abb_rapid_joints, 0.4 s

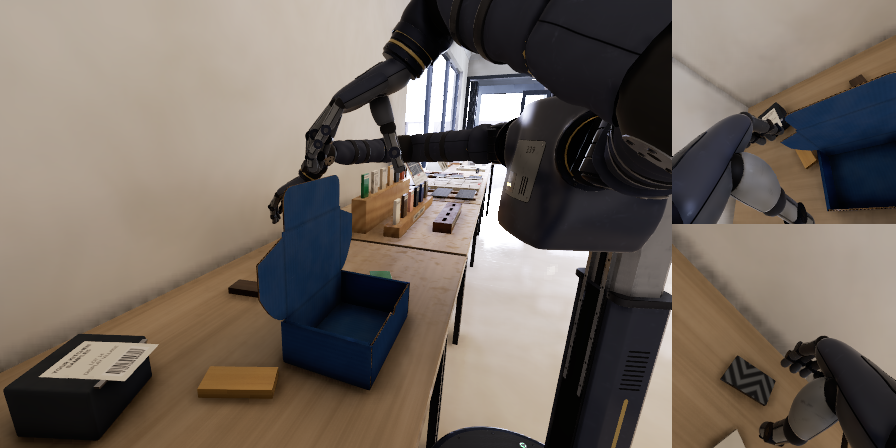R joints 83 43 -86 87 54 -67 57, 667 -230 973, 1 -1 -100, 99 -11 1, 72, tips 15 3 124, 21 90 126, 4 91 125, -12 91 122, -28 92 108. L joints 105 63 -68 127 83 -97 62, 441 234 1183, 0 0 -100, -100 0 0, 96, tips 15 12 123, 21 -106 124, 4 -106 125, -13 -107 122, -28 -104 102. Torso joints 700. Base. Camera 414 722 1228, 11 -96 -26, -99 -12 0
T_ROB_R: MoveAbsJ [83.4,42.7,-85.8,87.1,54.4,-67.1,56.9], vmax, fine, tool0;
T_ROB_R: g_MoveTo 72.2;
T_ROB_R: Set_thumb [15.0,3.2,124.3];
T_ROB_R: Set_index [21.0,90.2,125.5];
T_ROB_R: Set_middle [4.1,90.6,125.3];
T_ROB_R: Set_ring [-12.4,91.2,121.6];
T_ROB_R: Set_little [-27.7,92.0,108.2];
T_ROB_L: MoveAbsJ [104.9,63.0,-68.2,127.2,83.2,-97.5,61.9], vmax, fine, tool0;
T_ROB_L: g_MoveTo 96.0;
T_ROB_L: Set_thumb [15.1,12.0,123.1];
T_ROB_L: Set_index [21.1,-105.7,124.2];
T_ROB_L: Set_middle [4.0,-106.2,125.3];
T_ROB_L: Set_ring [-12.5,-106.9,121.5];
T_ROB_L: Set_little [-28.1,-104.4,102.2];
Set_torso [700.2];
Set_base [0.0,0.0,0.0];

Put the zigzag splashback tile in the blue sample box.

T_ROB_R: MoveAbsJ [79.5,34.3,-88.2,71.9,52.3,-58.6,55.0], vmax, fine, tool0;
T_ROB_R: Set_thumb [15.2,3.1,124.3];
T_ROB_R: Set_index [21.0,90.4,125.5];
T_ROB_R: Set_middle [4.0,90.8,125.3];
T_ROB_R: Set_ring [-12.5,91.3,121.7];
T_ROB_R: Set_little [-27.8,92.2,108.4];
T_ROB_L: MoveAbsJ [104.9,62.9,-68.1,127.3,83.3,-97.6,62.0], vmax, fine, tool0;
